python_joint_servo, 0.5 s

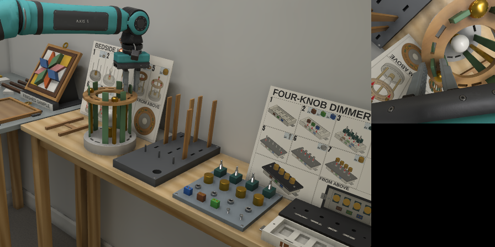R joints 21 10 83 0 87 -76, 719 -253 203, 0 1 -100, -82 58 0, 24. Camera -410 -1043 619, 83 42 -36, 47 -88 7
arm.servo_j([0.369, 0.183, 1.445, 0.007, 1.514, -1.327])
arm.gripper.move(0.024)

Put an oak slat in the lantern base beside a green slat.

arm.servo_j([0.399, 0.192, 1.363, 0.023, 1.508, -1.218])
